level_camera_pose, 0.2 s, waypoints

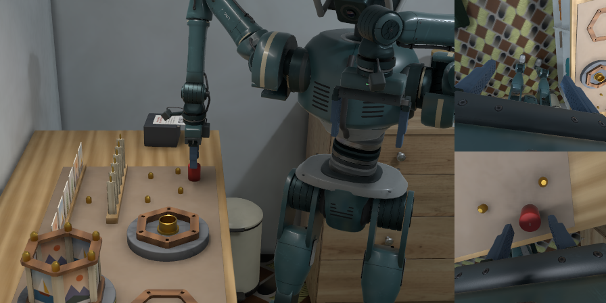R -79 860 1802, 0 100 0, 3 0 100, 58. L 272 495 1159, 0 100 0, -93 0 38, 110. Base. Camera 934, 1 42 91, 100 -2 0
R480715700500600500503500600058 L568624540500600500407500538110 B500500500

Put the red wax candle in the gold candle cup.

R480719700500600500504500600058
